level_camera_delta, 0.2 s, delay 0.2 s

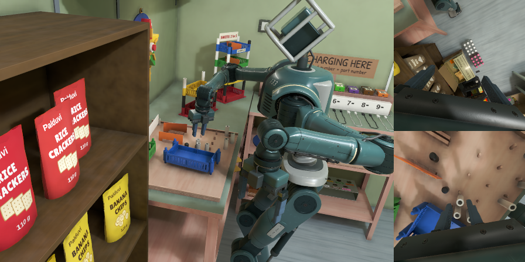R 53 664 1402, -6 99 12, 88 0 47, 34. L 198 536 710, -1 100 0, 64 1 -77, 110. Base. Camera 1580, 3 42 91, 100 -7 0

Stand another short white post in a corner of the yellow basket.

R500519501 B500500500
